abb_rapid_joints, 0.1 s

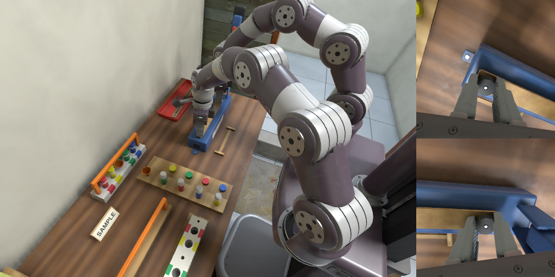R joints 11 31 33 78 -7 37 153, 493 -292 94, 1 -8 -100, 37 -93 8, 26. L joints -33 43 24 66 1 47 -125, 471 -83 94, 0 0 -100, 37 -93 0, 25. Torso joints 671. Base. Camera 208 466 730, 26 -61 -75, -88 -46 8
T_ROB_R: MoveAbsJ [10.9,31.0,32.7,77.7,-7.3,37.0,153.0], vmax, fine, tool0;
T_ROB_R: g_MoveTo 25.7;
T_ROB_L: MoveAbsJ [-33.3,43.4,23.7,66.2,0.5,46.7,-125.4], vmax, fine, tool0;
T_ROB_L: g_MoveTo 24.8;
Set_torso [670.9];
Set_base [0.0,0.0,0.0];

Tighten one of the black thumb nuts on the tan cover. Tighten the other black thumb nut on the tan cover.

T_ROB_R: MoveAbsJ [10.8,30.6,32.9,78.1,-7.7,36.6,154.1], vmax, fine, tool0;
T_ROB_R: g_MoveTo 0.0;
T_ROB_L: MoveAbsJ [-33.1,43.2,23.7,66.3,0.5,46.8,-124.0], vmax, fine, tool0;
T_ROB_L: g_MoveTo 36.8;
